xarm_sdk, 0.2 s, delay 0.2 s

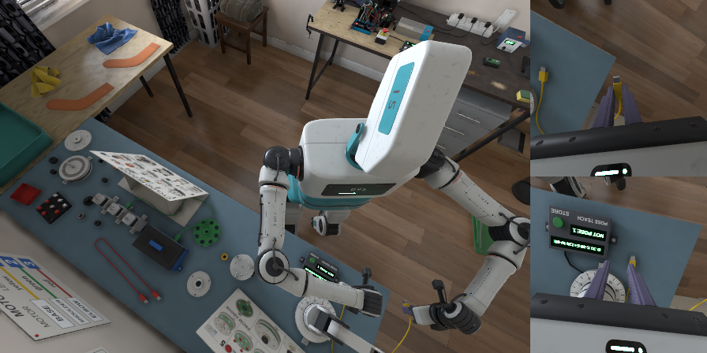R 444 16 90, -4 2 -100, 49 87 0, 36. L 499 251 98, 0 0 -100, -8 100 0, 15. Base. Camera 407 -297 1100, -42 2 -91, 2 100 1
right.set_servo_cartesian([443.9, 15.6, 89.6, -180.0, -2.9, 150.8])
right.set_gripper_position(237)
left.set_servo_cartesian([498.8, 251.1, 97.7, -179.9, 0.0, -175.3])
left.set_gripper_position(99)
base.move(0.0, 0.0, 0.0)

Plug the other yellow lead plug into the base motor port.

right.set_servo_cartesian([476.3, 40.6, 69.8, -180.1, 0.1, 157.0])
left.set_servo_cartesian([501.3, 259.1, 98.1, -180.2, 0.1, -174.3])
left.set_gripper_position(0)
